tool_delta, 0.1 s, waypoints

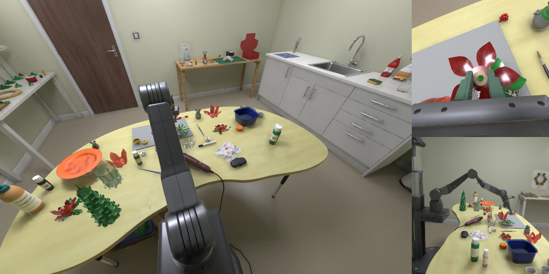R -244 604 911, -4 86 50, 100 0 9, 24. Base. Camera 738, 0 66 75, 100 0 0

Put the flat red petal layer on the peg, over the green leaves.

R485520497500500499498 B500500500
